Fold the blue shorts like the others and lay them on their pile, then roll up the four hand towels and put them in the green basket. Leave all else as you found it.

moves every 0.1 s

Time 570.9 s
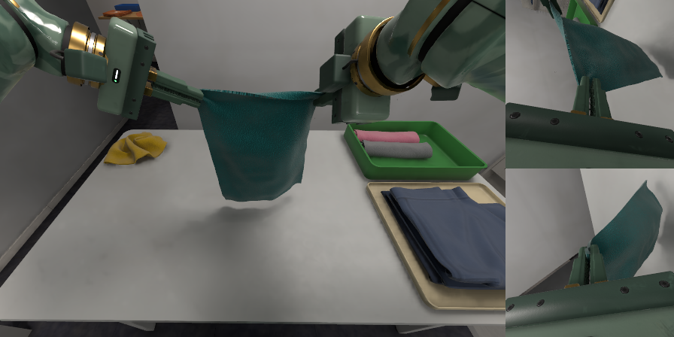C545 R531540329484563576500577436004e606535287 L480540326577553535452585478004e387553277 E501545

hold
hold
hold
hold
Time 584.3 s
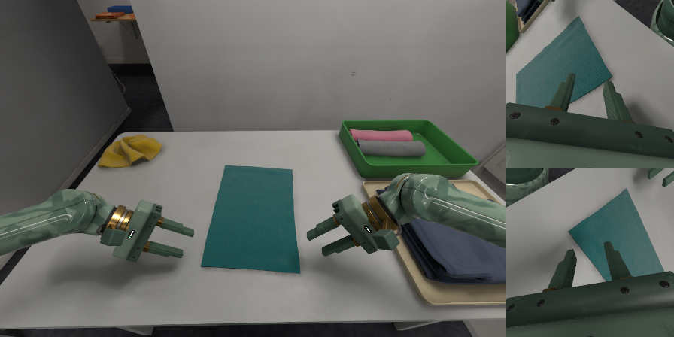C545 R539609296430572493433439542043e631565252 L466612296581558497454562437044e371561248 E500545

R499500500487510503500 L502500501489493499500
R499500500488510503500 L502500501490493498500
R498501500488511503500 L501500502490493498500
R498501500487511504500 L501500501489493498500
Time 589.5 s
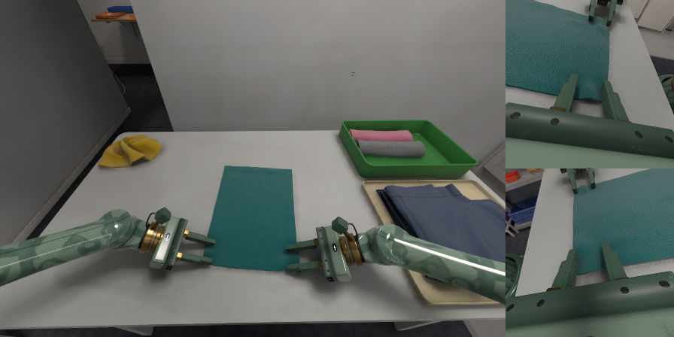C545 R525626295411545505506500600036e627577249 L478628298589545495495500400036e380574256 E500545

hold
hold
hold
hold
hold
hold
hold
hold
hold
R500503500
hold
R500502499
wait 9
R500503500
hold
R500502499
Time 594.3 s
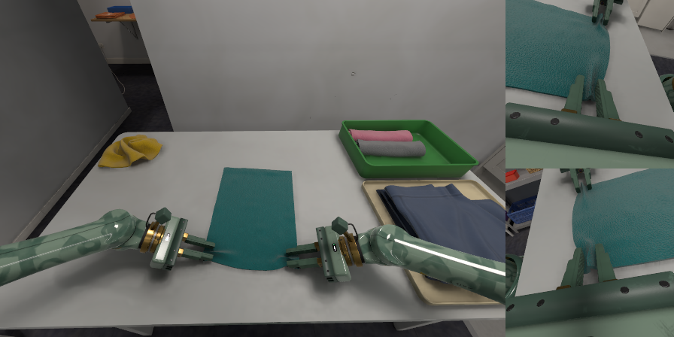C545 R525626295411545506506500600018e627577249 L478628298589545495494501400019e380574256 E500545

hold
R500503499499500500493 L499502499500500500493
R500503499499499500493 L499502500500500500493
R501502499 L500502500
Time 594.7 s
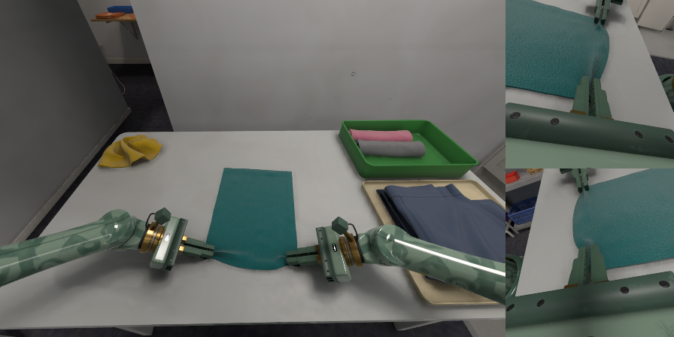C545 R525626295411545505506500600005e627577249 L478628298589544495494501400005e380574256 E500545

R500502499500500499500
hold
R501503499500500499490
hold
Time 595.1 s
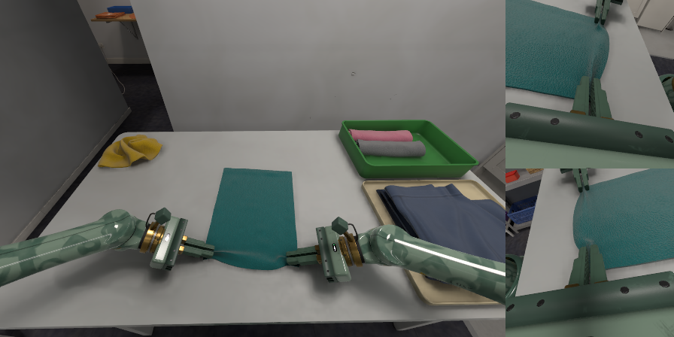C545 R525626295411545506506500600004e627577249 L478628298589544495494501400005e380574256 E500545

R500502500
hold
L500503500
hold
L500502500
hold
R501503499
hold
R500502500
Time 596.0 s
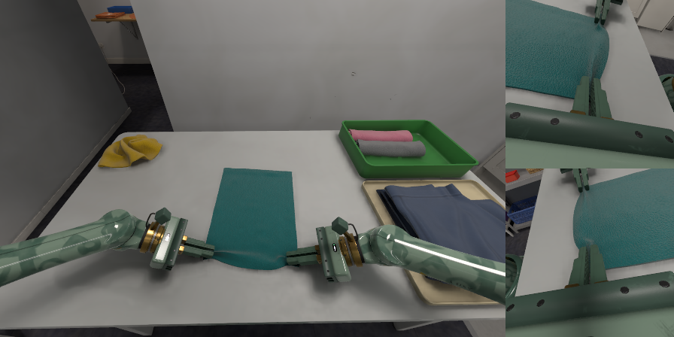C545 R525626295411545506506500600004e627577249 L478628298589544495494501400005e380574256 E500545

hold
hold
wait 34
R501491501501500500500 L499491502501500501500
R502480503503499500500 L499479504502501500500
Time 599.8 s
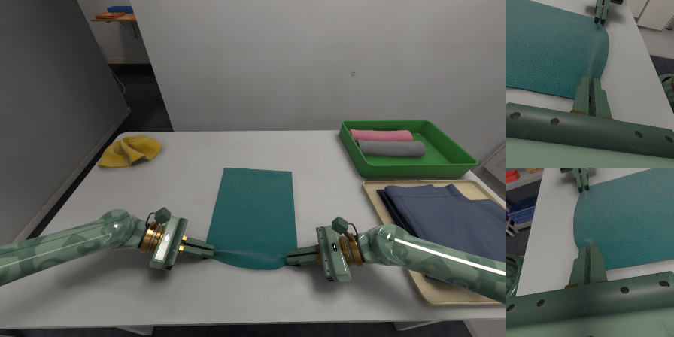C545 R525625295411545506506499600004e627576249 L478626298589545495494501400005e379573255 E500545

R503471506506498501500 L499471506506501499500
R503470507509498503500 L500470507509502497500
R502473509513498504500 L500473509512502495500
R501479510516498505500 L500479510515502494500
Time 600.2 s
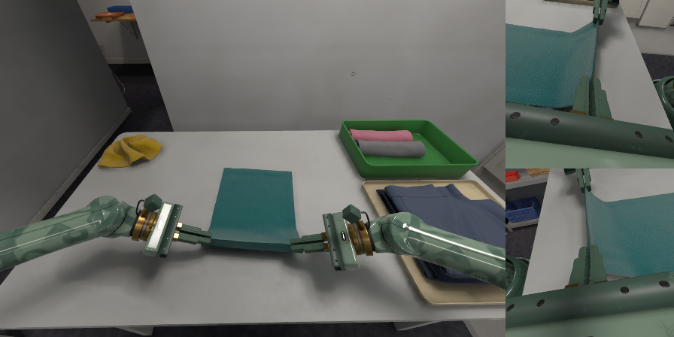C545 R526613298409541509504486599004e630572248 L478614301591542498492514401005e377569255 E500545

R500483510517498505500 L499483509516502493500
R500485509517498505500 L499485509516503493500
R500487509516497505500 L500487509516503493500
R501489509516497506500 L501488508516502493500
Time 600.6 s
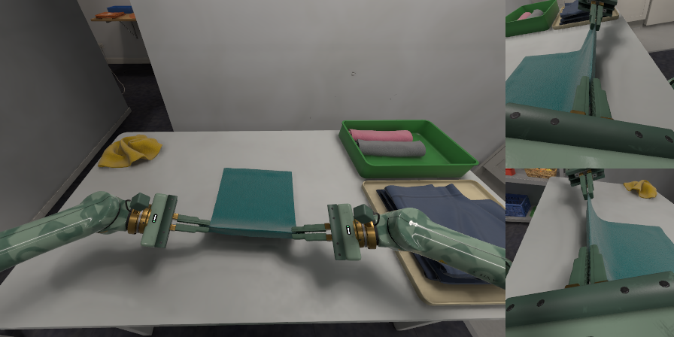C545 R526607302406532515502463593004e630574245 L478608305595532504491537408005e377572252 E500545

R500490509517498506500 L501489508516502493500
R500490507517498505500 L500490507516502493500
R500491507517498503500 L500491507516502494500e506515493
R500491507518499502500 L500491506517502496500e507517492
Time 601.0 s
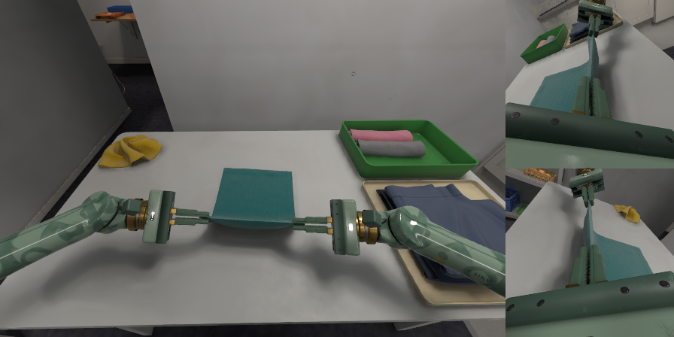C545 R527603306404521518502441581004e628580243 L478603308597521507493559420005e379577250 E500545

R499492506518499501500 L500492506517501498500e507516492
R500492506517499500500 L500493506517501498500
R500492506517499500500 L500492506517501498500
R500493506518499500500 L500492506517501498500
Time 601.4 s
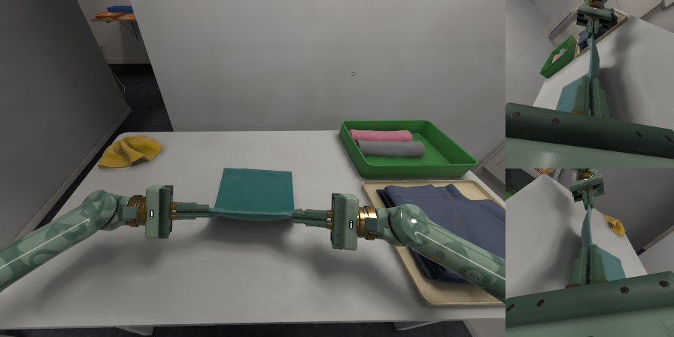C545 R526599308404516521501423563004e626583241 L478600311598515510494578437005e382582247 E500545

R500493506518500500500 L500493505518501498500
R500493505518500500500 L500493505518501498500
R500493504518499500500 L500493505517500498500
R500494504518499500500 L500494505517500498500
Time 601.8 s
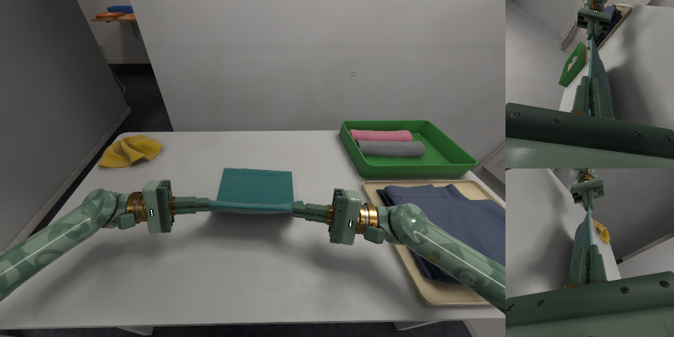C545 R527596311403510524501408540004e623588239 L478597314599510513496591460005e384586246 E500545

R500495504517499500500 L501495504517501499500
R499495504517499500500 L501495503517501499500
R499496504517499500500 L500495503517501498500
R500496503518499500500 L500496503518501498500
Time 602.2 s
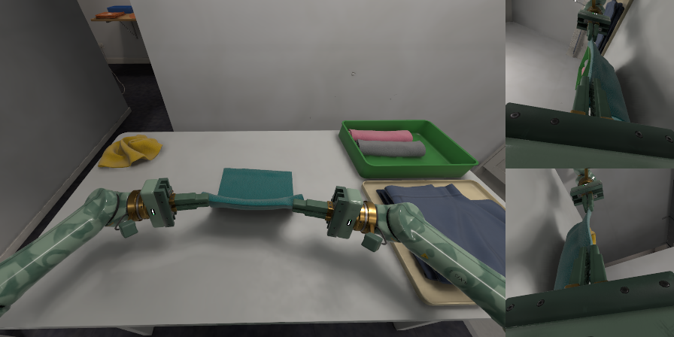C545 R526594313403504524500401516004e619593238 L478595315599504513498599484005e387591245 E500545

R500496503518499500500 L500497503518501498500
R500498502518500500500 L500498502517501498500
R499498502518500500500 L500498502517500499500
R499498502516500499500 L500498502516500499500
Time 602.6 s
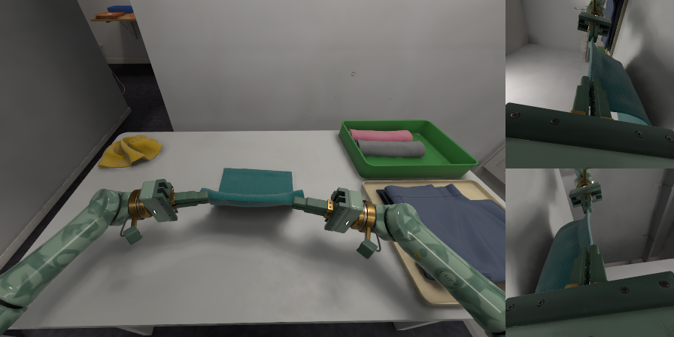C545 R526593314403498524500401489004e613598236 L478594317599498513501599511005e392595244 E500545

R500499501510500499500 L501499501510500500500
L500500500504500500500
hold
hold
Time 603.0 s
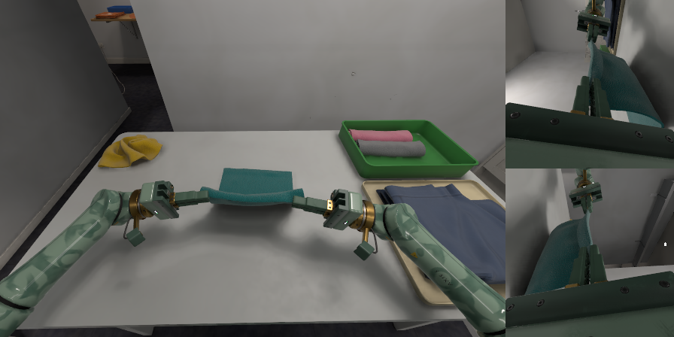C545 R526593314403497524499402480004e612600236 L478594317599496512501598520005e393597244 E500545

hold
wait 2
R500499500508500500500 L500499500507500500500
R500498501515500499500 L500498501514500499500
R500498502518500499500 L500498502517500499500
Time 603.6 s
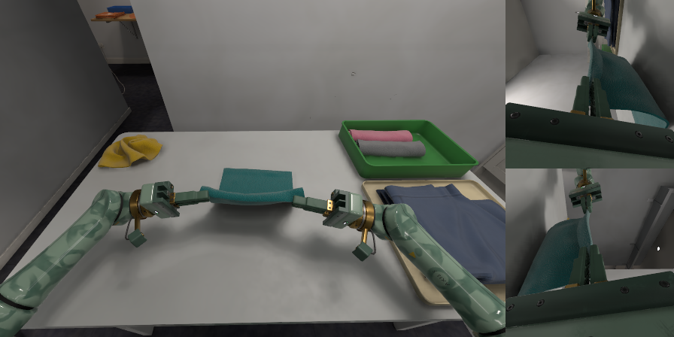C545 R526593314403495523498405470004e610601235 L478594317599495512502596529005e395598244 E500545

R500498502518500499500 L501498501518500499500
R500499501517500499500 L500499501518500499500
R500499500517500499500 L500499501518500499500
R499499500518500499500 L500499501517500499500
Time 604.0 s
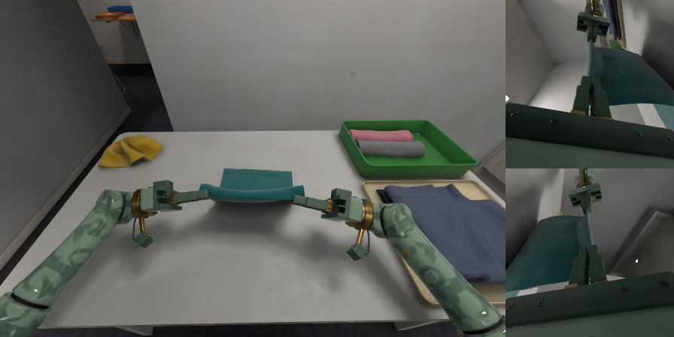C545 R527593315403491521497415447004e605605235 L478594318599490510503584554005e400602244 E500545

R499498501518500499500 L500499501517500499500
R500499501518499499500 L500498500517500499500
R500499501518499499500 L500499500518500500500
R500499500517500499500 L501500500518500500500
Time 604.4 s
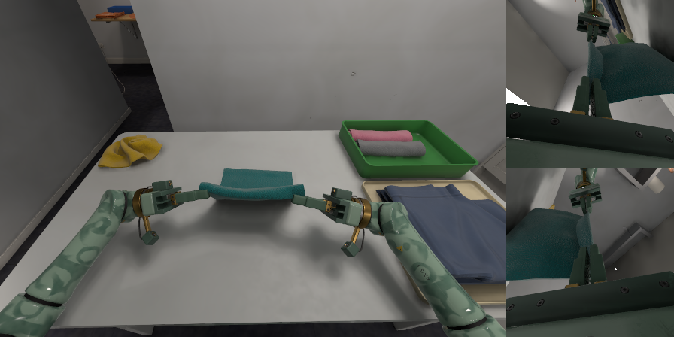C545 R526592316402487517496433426004e600608236 L478593318599487507504568574005e404604245 E500545

R500499500517500499500 L500499500517501499500
R500499500518500499500 L500499500517501499500
R499499500518500499500 L500500500517500499500
R499500500517500499500 L500500500517500499500
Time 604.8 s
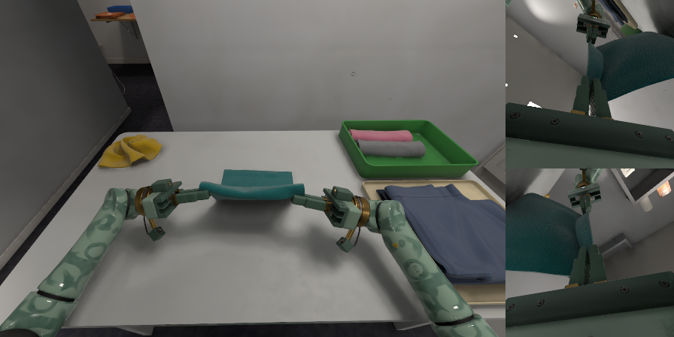C545 R526592316402484514495454411004e596609237 L478593319599484503505546588005e408606246 E500545

R500500500517500499500 L500499500518500499500
R500500500518500499500 L501499500518500499500
R500499499518500499500 L500500500517500499500
R500499499518500499500 L500500499517500500500
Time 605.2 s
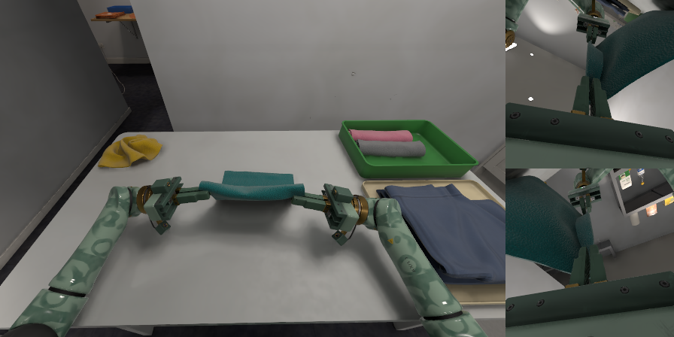C545 R526592316402483510494478403004e592611239 L478593319598482498506522597005e412607248 E500545

R500500499517500499500 L500500499517500500500
R500501499517500499500 L500500499518500499500
R500500499518500499500 L500501499518500499500
R500500500518500499500 L500501499517501499500
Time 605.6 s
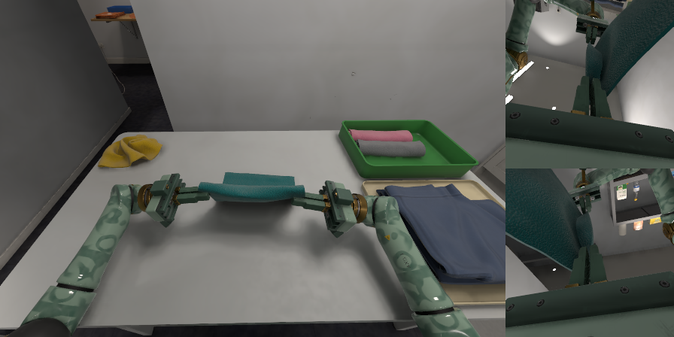C545 R526593316402482505494504400004e589611241 L478594318598482494505495600005e415608250 E500545

R500501499518500499500 L500501499517501499500
R500501499517499499500 L500501499517500499500
R500501499517500499500 L500501499518500499500
R500501499518500499500 L500501499518500500500
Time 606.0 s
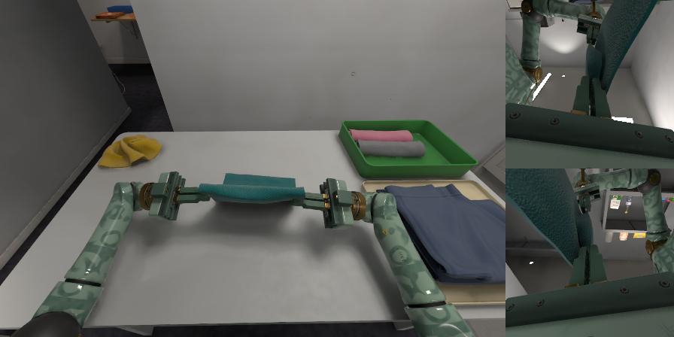C545 R526593316401483501494530405004e587612243 L478594318598482489505470595005e418608252 E500545

R500502499517500499500 L500501499517500500500
R499501499514500499500 L500501499513500499500
R500501499510500499500 L500501499509500499500
R500500499
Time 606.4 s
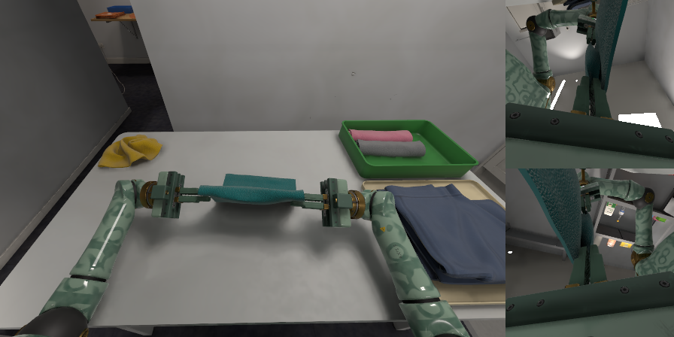C545 R526594315401485497495549413004e585612244 L478595318598484486505451587005e420608254 E500545

hold
hold
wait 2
L500499500501500500500
R500500500503500500500 L500500500503500500500
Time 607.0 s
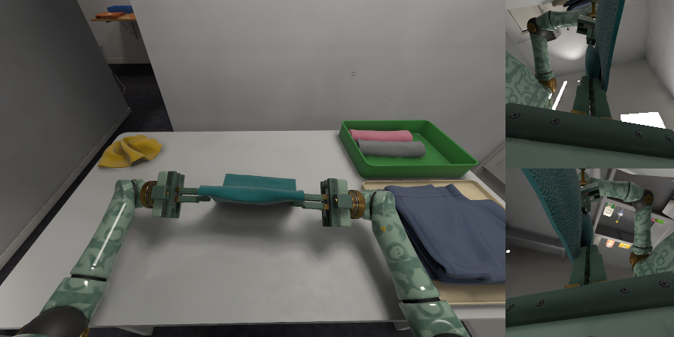C545 R526594315401485497495550413004e585612244 L478595318598484485505450586004e420608254 E500545

R500500499506500500500 L500500499505500500500
R500501499510500499500 L500501499509500500500
R500502499514500499500 L500502499514501500500
R500502499516499498500 L501503499517501500500
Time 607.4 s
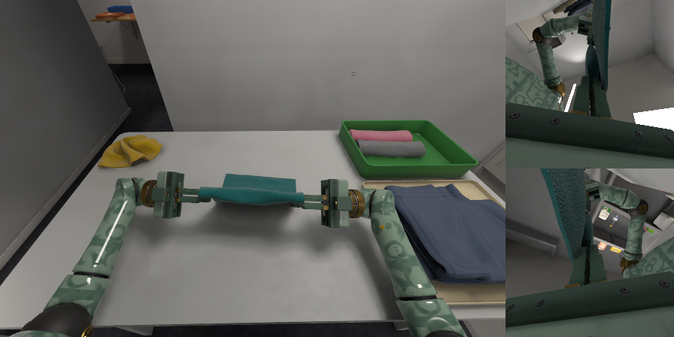C545 R526595315401487495496563423004e584612245 L478596318598487482505437577004e421608255 E500545

R500503498517499498500 L501503498517500500500
R500503497517500498500 L500504498517500500500
R500504497517500498500 L500504498517501501500
R500504498517500498500 L500504498517501501500
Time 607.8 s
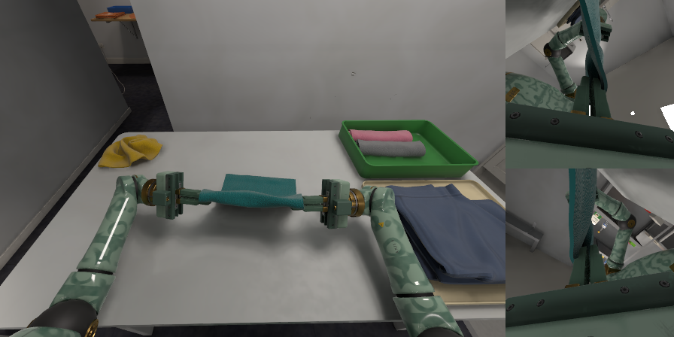C545 R526597314401492492498581441004e582612246 L478598317597492479506419559004e423608256 E500545

R500504498517500498500 L501504498517500500500
R500504497517500498500 L501504498517500500500
R501505497517500498500 L500505498517501500500
R501505497517499498500 L500505498517501500500
